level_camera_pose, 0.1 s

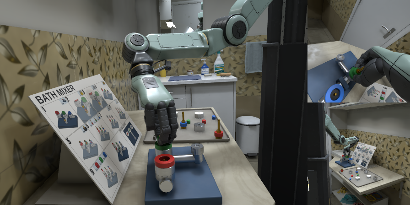R 7 218 538, 0 100 0, 35 0 -94, 22, tips 18 36 148, 31 78 149, 8 76 149, -13 50 71. Base. Camera 337, -2 23 97, 100 7 0
R502555384500600500535500406022t500500500i500500500m500500500r500500500 B500500500

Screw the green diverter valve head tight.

R502554384500600500514500401007t504524491i498489497m500490495r500501498
